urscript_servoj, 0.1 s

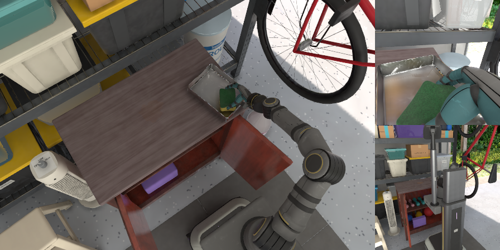R joints 74 51 44 94 43 15 -41, 561 -237 741, 39 54 -74, 81 -58 0, 77, tips 13 -7 104, 17 83 105, 4 83 105. Torso joints 517. Camera 201 224 1863, 30 -21 -93, -57 -82 0
servoj([1.2838, 0.8881, 0.7739, 1.6431, 0.7523, 0.2632, -0.7150])
rq_move(12)
set_thumb([0.013, -0.007, 0.104])
set_index([0.017, 0.083, 0.105])
set_middle([0.004, 0.083, 0.105])
set_torso([0.517])

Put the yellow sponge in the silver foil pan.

servoj([1.2062, 0.9128, 0.7403, 1.5865, 0.7470, 0.2529, -0.6812])
rq_move(57)
set_thumb([0.012, -0.003, 0.105])
set_index([0.018, 0.082, 0.105])
set_middle([0.004, 0.081, 0.105])
